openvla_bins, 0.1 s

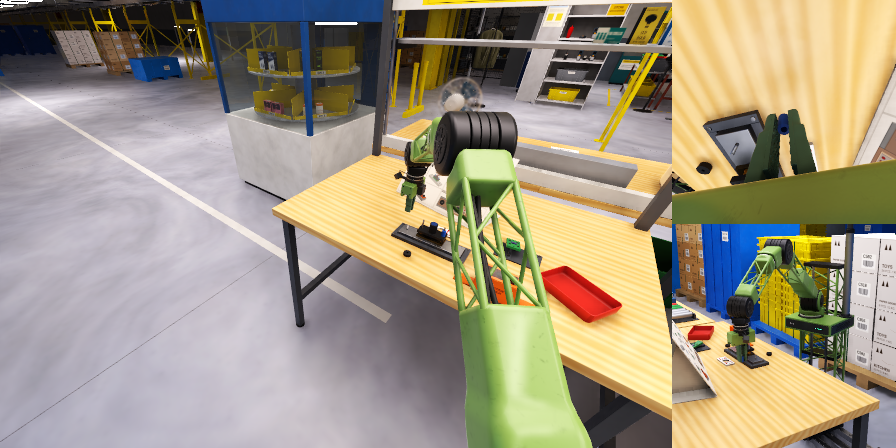R 296 -53 1145, 0 82 58, 62 -45 64, 13. Base. Camera 666, 0 -82 -58

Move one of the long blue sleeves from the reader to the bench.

128 136 133 128 128 128 20 128 128 128
